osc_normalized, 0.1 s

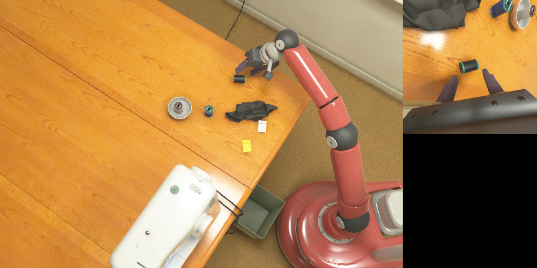R 358 -560 56, 49 -6 -87, 87 -7 49, 57. Camera 666 105 1453, -7 -31 -95, -98 19 1

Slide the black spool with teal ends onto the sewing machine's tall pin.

[0.003, 0.003, -0.014, -0.076, 0.029, 0.169, -0.03]
